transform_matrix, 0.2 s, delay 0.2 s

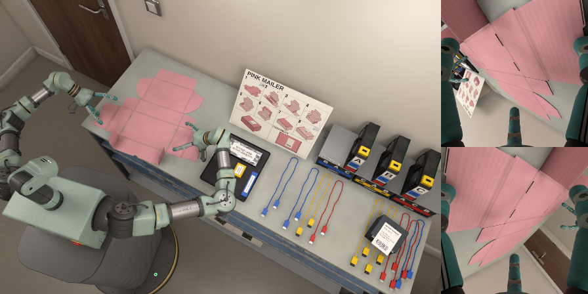R 510 -255 74, 5 70 -71, 5 71 70, 142, tips 0 -86 145, 71 41 147, -71 41 147. L 539 192 75, -4 -70 -71, 4 71 -70, 142, tips 0 86 145, 71 -41 147, -71 -41 147. Base. Camera -84 -607 1492, 39 13 -91, 30 -95 0
right matrix: -0.998 0.046 0.050 0.510 0.068 0.711 0.700 -0.255 -0.003 0.701 -0.713 0.074; gripper: 0.142; thumb: 0.000 -0.086 0.145; index: 0.071 0.041 0.147; middle: -0.071 0.041 0.147
left matrix: -0.998 0.044 -0.045 0.539 0.063 0.710 -0.701 0.192 0.001 -0.703 -0.711 0.075; gripper: 0.142; thumb: 0.000 0.086 0.145; index: 0.071 -0.041 0.147; middle: -0.071 -0.041 0.147
base: 0.000 0.000 0.000

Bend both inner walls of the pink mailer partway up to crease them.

right matrix: -0.998 0.046 0.050 0.478 0.068 0.705 0.706 -0.246 -0.003 0.708 -0.706 0.095; gripper: 0.136; thumb: 0.000 -0.080 0.148
left matrix: -0.998 0.042 -0.046 0.507 0.063 0.704 -0.707 0.188 0.002 -0.709 -0.705 0.095; gripper: 0.136; thumb: 0.000 0.080 0.148
